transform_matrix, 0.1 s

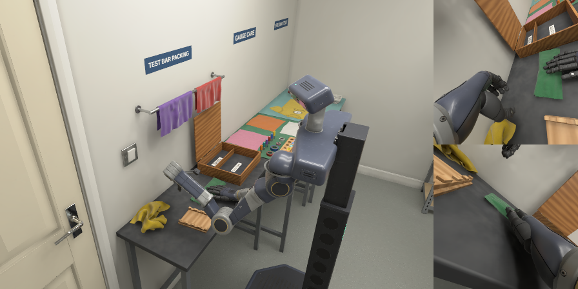R 447 3 759, 43 -2 -90, 90 -3 43, 29, tips 55 104 74, 27 143 97, 4 154 102, -18 145 97, -40 123 85. L 594 159 931, 9 -15 -98, -56 81 -18, 40, tips 15 -20 124, 21 -74 125, 4 -74 125, -13 -75 121, -28 -77 110. Base. Camera -173 1129 1831, 44 -76 -48, -86 -50 1
right matrix: 0.035 0.902 0.431 0.447 0.999 -0.030 -0.019 0.003 -0.004 0.432 -0.902 0.759; gripper: 0.029; thumb: 0.055 0.104 0.074; index: 0.027 0.143 0.097; middle: 0.004 0.154 0.102; ring: -0.018 0.145 0.097; little: -0.040 0.123 0.085
left matrix: -0.820 -0.565 0.094 0.594 -0.573 0.806 -0.151 0.159 0.009 -0.177 -0.984 0.931; gripper: 0.040; thumb: 0.015 -0.020 0.124; index: 0.021 -0.074 0.125; middle: 0.004 -0.074 0.125; ring: -0.013 -0.075 0.121; little: -0.028 -0.077 0.110
base: 0.000 0.000 0.000

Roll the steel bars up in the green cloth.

right matrix: 0.037 0.913 0.406 0.447 0.999 -0.033 -0.017 0.002 -0.002 0.406 -0.914 0.754; gripper: 0.026; index: 0.027 0.140 0.099; middle: 0.004 0.150 0.105; ring: -0.018 0.141 0.101; little: -0.040 0.123 0.084
left matrix: -0.820 -0.565 0.093 0.594 -0.573 0.806 -0.151 0.159 0.010 -0.177 -0.984 0.931; thumb: 0.015 -0.019 0.124; middle: 0.004 -0.075 0.125; ring: -0.013 -0.076 0.121
